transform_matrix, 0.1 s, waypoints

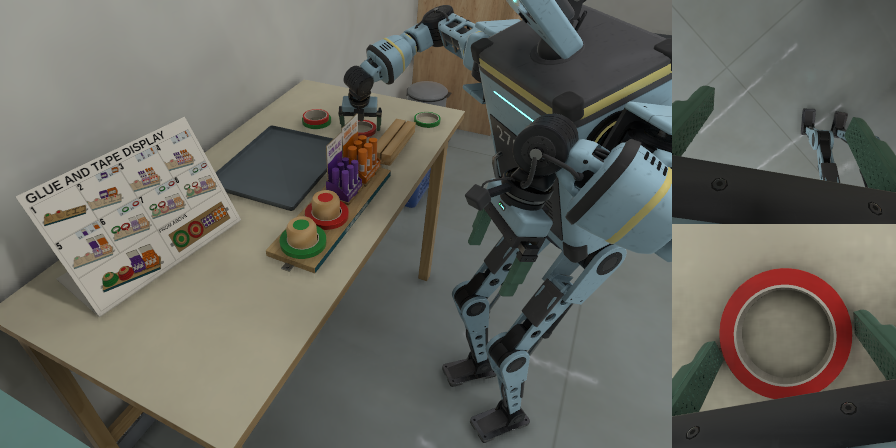R 280 -610 20, -16 -33 -93, -91 41 1, 110. L 395 341 286, 20 1 -98, -12 -99 -3, 110. Base. Camera 779 807 833, -21 -74 -64, -96 29 -3
right matrix: -0.382 -0.911 -0.155 0.280 -0.850 0.412 -0.329 -0.610 0.364 0.006 -0.931 0.020; gripper: 0.110
left matrix: 0.972 -0.117 0.202 0.395 -0.121 -0.993 0.006 0.341 0.200 -0.031 -0.979 0.286; gripper: 0.110
base: 0.000 0.000 0.000

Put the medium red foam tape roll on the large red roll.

right matrix: -0.394 -0.906 -0.157 0.279 -0.846 0.424 -0.322 -0.609 0.359 0.006 -0.934 0.018; gripper: 0.109
left matrix: 0.970 -0.124 0.210 0.395 -0.128 -0.992 0.005 0.341 0.207 -0.032 -0.978 0.286
base: 0.000 0.001 0.000
